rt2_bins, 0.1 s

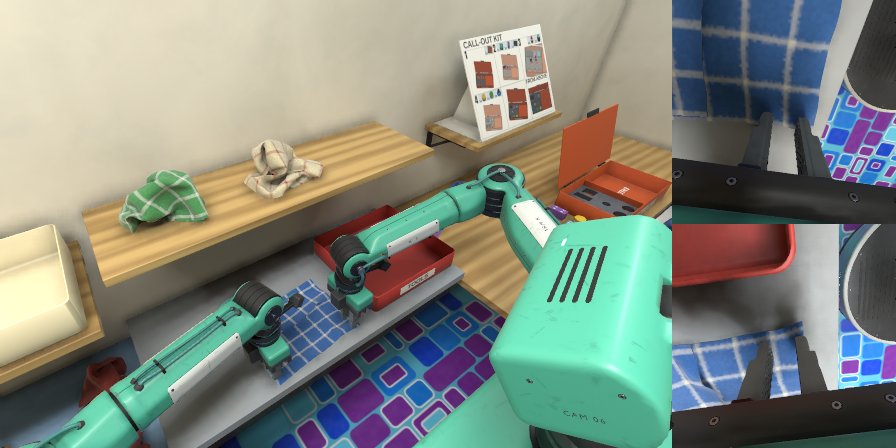R 521 -81 863, 1 -1 -100, -100 -5 -1, 22. L 511 136 865, -1 -1 -100, -100 -5 1, 22. Base. Camera 65 281 1605, 64 -46 -61, -59 -81 -1

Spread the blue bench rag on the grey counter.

0 128 127 127 128 129 130 203 125 127 127 128 128 131 204 128 128 128
